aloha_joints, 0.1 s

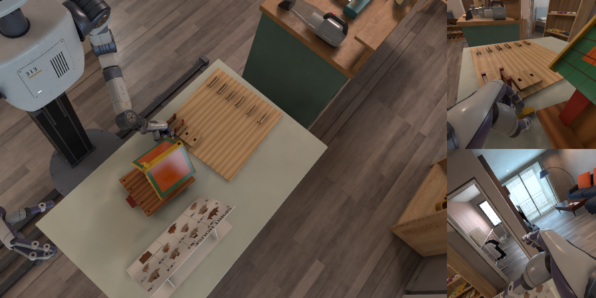R joints -2 67 26 135 -125 47 -79, 507 -299 619, 60 74 -30, 80 -58 14, 96, tips 15 -12 123, 21 106 124, 4 106 125, -13 107 122, -28 104 102. L joints -19 13 -27 93 -53 -63 144, 384 234 15, 60 -9 -80, -18 -98 -2, 13, tips 16 -27 124, 15 -66 126, 7 -44 74, -10 -41 66, -21 -39 60. Torso joints 904. Base. Camera 838 -230 1581, -15 36 -92, 76 64 13
[-0.329, 0.229, -0.474, 1.632, -0.925, -1.107, 2.522, 0.13, 0.016, -0.027, 0.124, 0.015, -0.066, 0.126, 0.007, -0.044, 0.074, -0.010, -0.041, 0.066, -0.021, -0.039, 0.060, -0.040, 1.166, 0.452, 2.355, -2.184, 0.829, -1.378, 1.00, 0.015, -0.012, 0.123, 0.021, 0.106, 0.124, 0.004, 0.106, 0.125, -0.013, 0.107, 0.122, -0.028, 0.104, 0.102, 0.904, 0.000, 0.000, 0.000]

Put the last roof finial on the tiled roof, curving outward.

[-0.328, 0.229, -0.474, 1.629, -0.926, -1.107, 2.521, 0.05, 0.015, -0.032, 0.124, 0.015, -0.060, 0.126, 0.006, -0.044, 0.074, -0.010, -0.041, 0.065, -0.021, -0.039, 0.059, -0.039, 1.168, 0.449, 2.354, -2.185, 0.828, -1.376, 1.00, 0.015, -0.012, 0.123, 0.021, 0.106, 0.124, 0.004, 0.106, 0.125, -0.013, 0.107, 0.122, -0.028, 0.104, 0.102, 0.903, 0.000, 0.000, 0.001]
